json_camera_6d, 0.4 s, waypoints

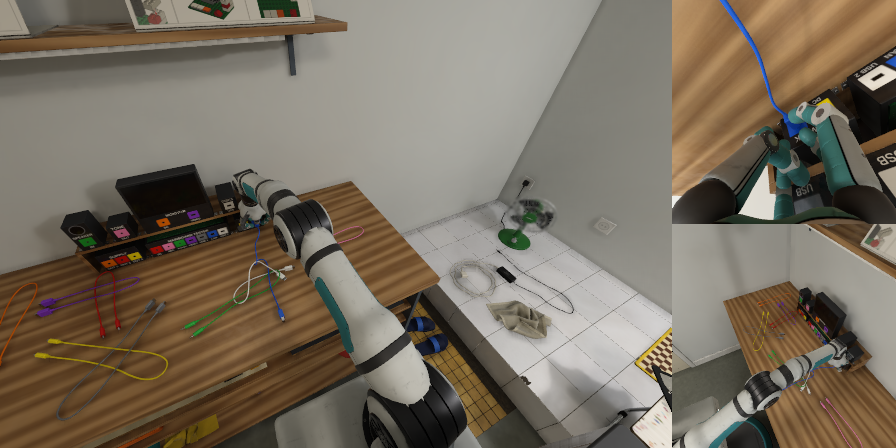R -319 -8 1049, -13 50 85, -39 -82 42, 40, tips 0 28 100, 21 -7 146, 17 23 147, -17 22 147, -21 -7 147. Base. Camera 783, 0 -73 -68
{"arm": {"position": [-0.319, -0.008, 1.049], "rotation": [-0.911, 0.277, -0.305, -0.390, -0.819, 0.421], "gripper": 0.040, "thumb": [0.000, 0.028, 0.100], "index": [0.021, -0.007, 0.146], "middle": [0.017, 0.023, 0.147], "ring": [-0.017, 0.022, 0.147], "little": [-0.021, -0.007, 0.147]}, "base": [0.000, 0.000, 0.000]}

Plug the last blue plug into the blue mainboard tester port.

{"arm": {"position": [-0.304, -0.016, 1.015], "rotation": [-0.946, 0.201, -0.254, -0.300, -0.838, 0.456], "gripper": 0.041, "thumb": [0.000, 0.028, 0.100], "index": [0.021, -0.007, 0.146], "middle": [0.016, 0.023, 0.147], "ring": [-0.017, 0.023, 0.147], "little": [-0.021, -0.007, 0.147]}, "base": [0.000, 0.000, 0.000]}
